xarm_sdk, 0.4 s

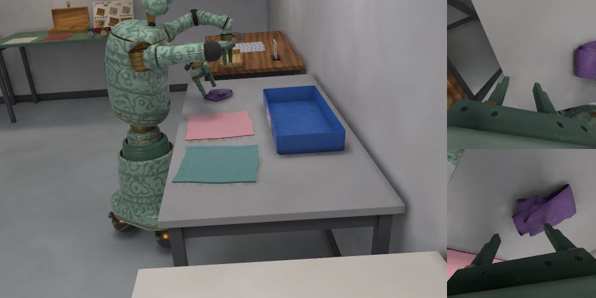R 372 -30 867, 36 -6 -93, 48 87 13, 91. L 466 272 922, 0 -1 -100, -48 -88 1, 50. Base. Camera 548 -2094 1510, -5 90 -43, 100 3 -7
right.set_servo_cartesian([372.4, -30.4, 866.8, 172.2, 20.2, 148.7])
right.set_gripper_position(701)
left.set_servo_cartesian([466.2, 272.3, 922.1, 179.7, -0.1, -28.6])
left.set_gripper_position(386)
base.move(0.0, 0.0, 0.0)

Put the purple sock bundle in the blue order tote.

right.set_servo_cartesian([377.4, -30.7, 851.8, 172.3, 20.3, 147.6])
right.set_gripper_position(639)
left.set_servo_cartesian([465.8, 272.2, 921.6, 180.0, 0.0, -28.6])
base.move(-0.1, -0.1, 0.0)
